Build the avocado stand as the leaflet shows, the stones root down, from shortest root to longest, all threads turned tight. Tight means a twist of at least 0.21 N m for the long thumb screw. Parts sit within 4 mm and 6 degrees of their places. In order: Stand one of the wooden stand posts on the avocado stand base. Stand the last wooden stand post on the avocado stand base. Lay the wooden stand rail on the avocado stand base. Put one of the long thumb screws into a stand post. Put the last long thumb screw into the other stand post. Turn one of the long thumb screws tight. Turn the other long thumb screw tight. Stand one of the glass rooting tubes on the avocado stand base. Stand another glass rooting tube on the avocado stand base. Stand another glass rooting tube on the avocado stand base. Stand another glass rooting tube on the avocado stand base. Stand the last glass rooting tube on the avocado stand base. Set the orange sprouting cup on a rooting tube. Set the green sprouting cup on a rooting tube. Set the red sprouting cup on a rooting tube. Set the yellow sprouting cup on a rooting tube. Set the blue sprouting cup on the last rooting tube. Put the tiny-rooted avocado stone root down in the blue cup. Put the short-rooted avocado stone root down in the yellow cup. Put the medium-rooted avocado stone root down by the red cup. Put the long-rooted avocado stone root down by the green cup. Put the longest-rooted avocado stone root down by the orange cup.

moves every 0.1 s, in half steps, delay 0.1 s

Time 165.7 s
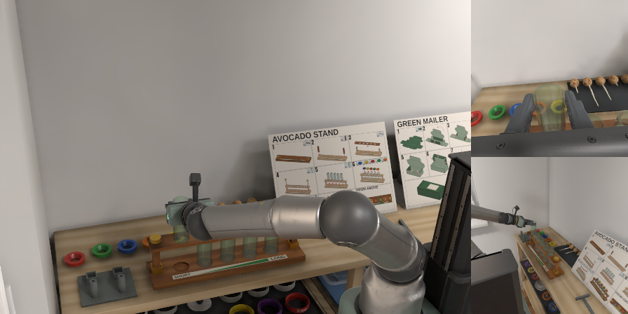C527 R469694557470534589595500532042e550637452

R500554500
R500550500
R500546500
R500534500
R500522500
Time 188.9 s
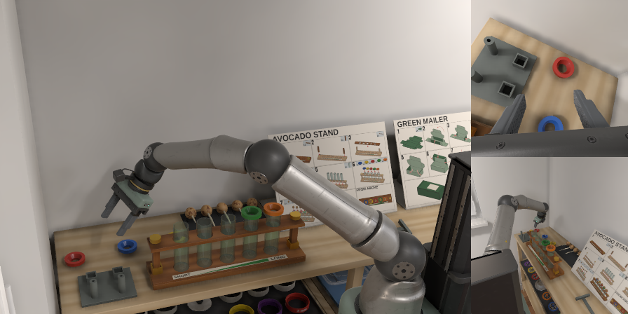C527 R419717566444581483439474574065e520644522

R451532498482530502500
R455532499482530502500
R456534501483532500500
R461536499483532500500e478546497
R466540499482532502500e482542496
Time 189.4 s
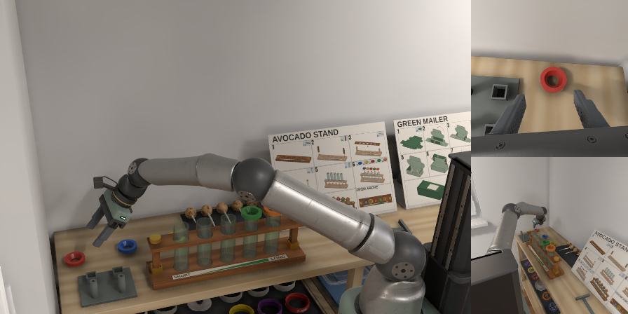C527 R406727566440579487464488593065e513656524

R472540499484530502500
R477540500485526501500
R482534498488518502500
R487524498494510500500
R491512499
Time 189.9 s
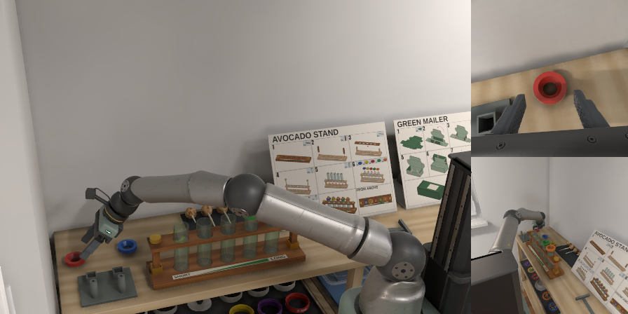C527 R400736565436577490484500599065e510665524

hold
hold
R500500500
hold
R496504499
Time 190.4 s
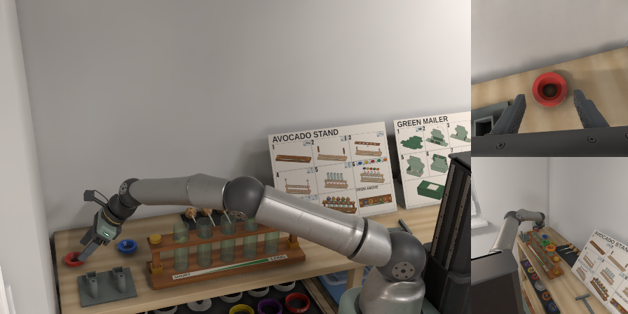C527 R400737565437577490484500599065e510666524

R487512498
R480522499
R476528498
R478524497
R486518496
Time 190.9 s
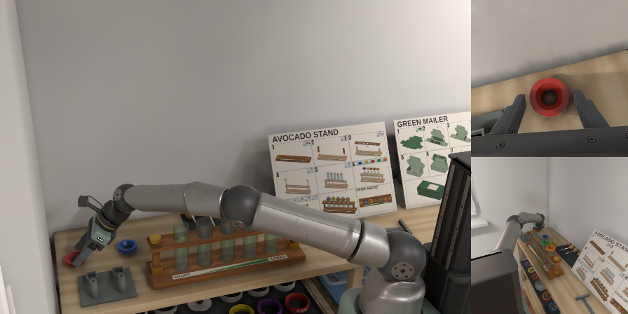C527 R395743565437577490484500599065e508675527

R493508498
hold
hold
R500500500501500502492
hold
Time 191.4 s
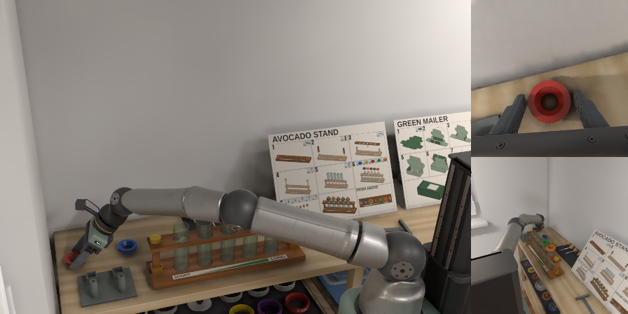C527 R394744565436576490484500599064e508676527

hold
R500500500500500500492
hold
hold
R502498499
R504486501499500498492
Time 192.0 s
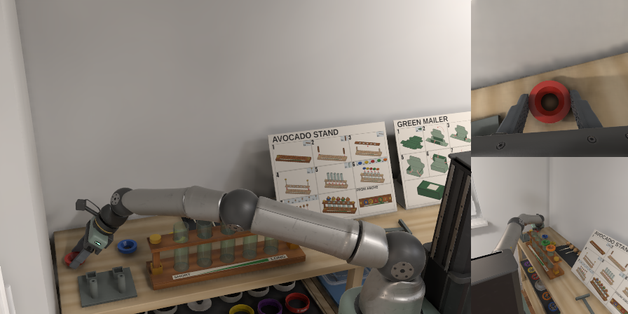C527 R394744565436576490484499599055e508676527

R508470499
R525452499
R547438500
R566434502e530400464
R579440502500502500500
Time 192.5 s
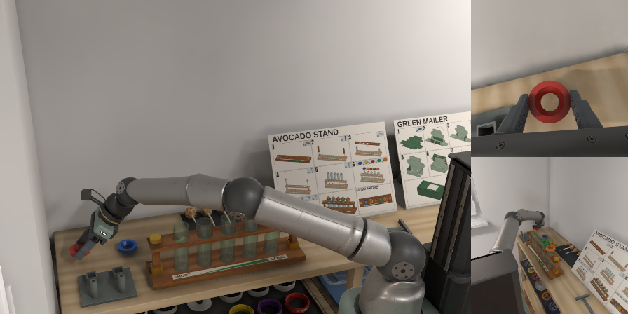C527 R401732565436576490485500599055e512658521

R585444500
R589448500
R592452501
R592454501
R592456501e559430486
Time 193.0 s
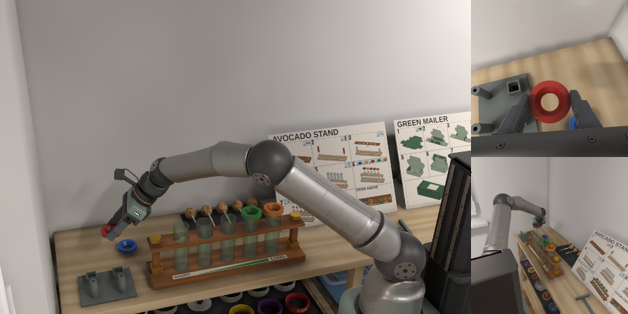C527 R426717565436576491485499599055e527632516

R594458503e561436487
R594460503e565438492
R596460502e568440495
R596462502e573444495
R596464502e576450498
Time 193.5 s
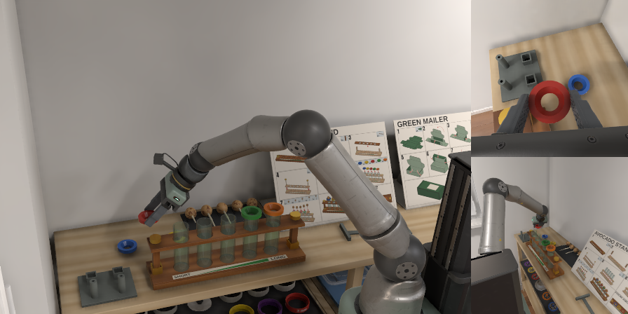C527 R452706565436576491485500599055e546615513

R597468504e579454502
R599468503e584458502
R599472503
R599476503
R599484503
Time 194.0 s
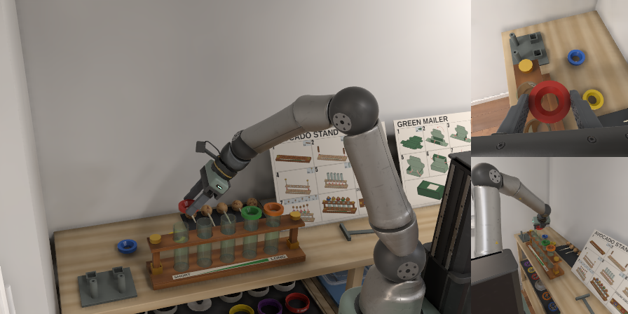C527 R479697565436576491485500599055e571603514

R597492504
R577508502
R554522502
R529526503
R511520502
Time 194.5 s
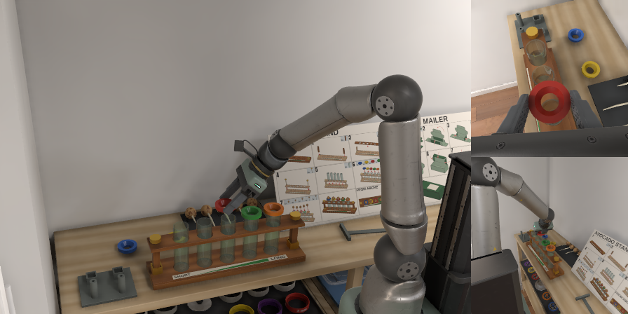C527 R499699565436576491485500599055e585600516

R503512501
hold
hold
hold
R498504501498500501500
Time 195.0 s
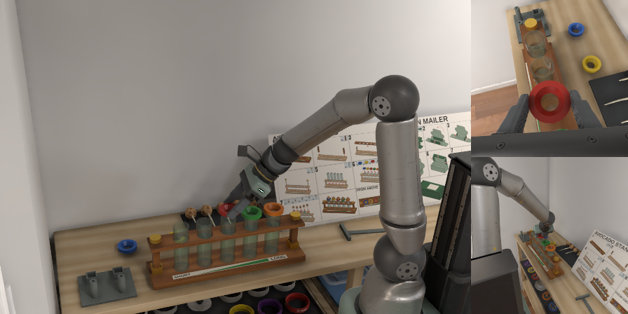C527 R500701565436576491485500599055e583600516

R496510501
R496514501501500502500
R500516500
R500516500
R498516501498500501500
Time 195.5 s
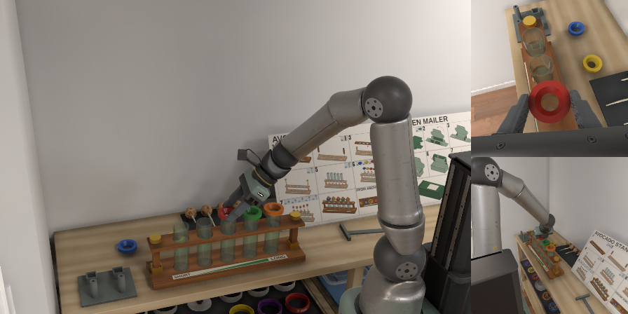C527 R500705566435576491485500599055e579601516

R500512500
R500510500
hold
hold
R499504498499500498511
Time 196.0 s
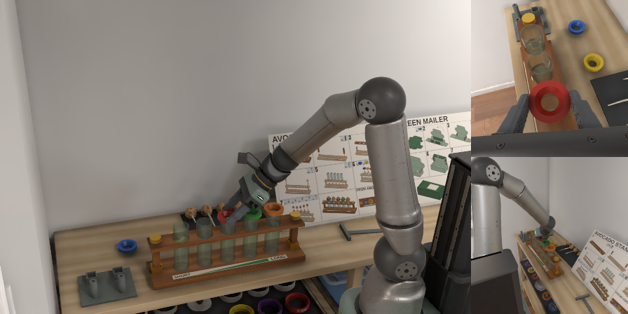C527 R500706566435575490485500599055e577602516

hold
R500502500
hold
hold
R503492501
R505482502
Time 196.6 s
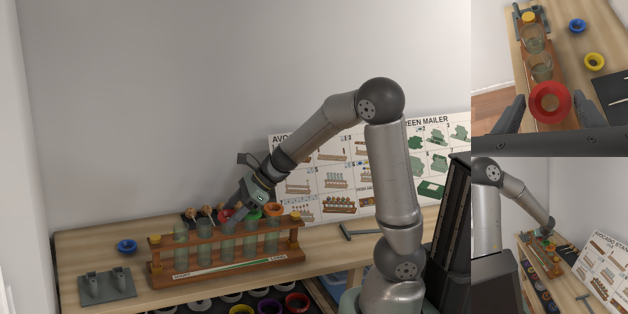C527 R500706566436576490485500599066e577602516

R505468507
R495458515
R470466528500500494500
R446484540502502487500
R431504546503506478500
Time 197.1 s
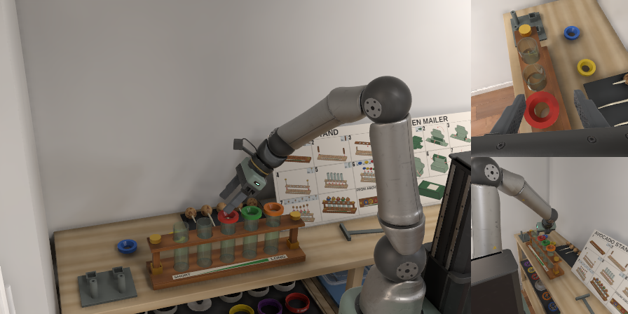C527 R494698572439579491486501599066e574602516

R428518547503508471500
R425534546502506470500
R428544547503506467500
R433550543503508467500
R438558539504508469500
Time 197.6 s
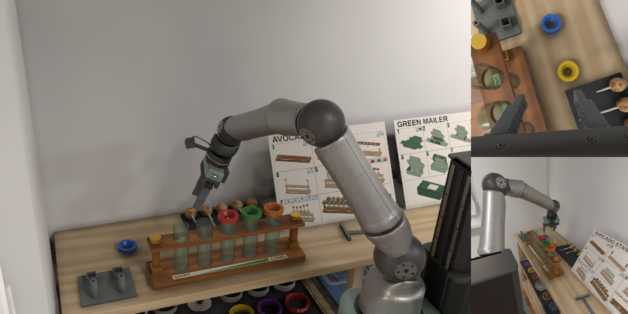C527 R474708584466594496493502600066e541619517

R445568537504508469500e400596517
R453576529502508470500e411600519
R465578521503506471500
R480572516503504473500
R489562510501504480500
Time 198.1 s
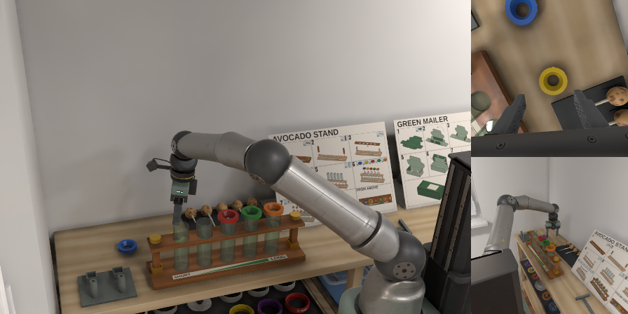C527 R463726591491600499499501600066e521641521

R496552506502504487500
R499536503502502493500
R500524500
R500510500500500500500
hold
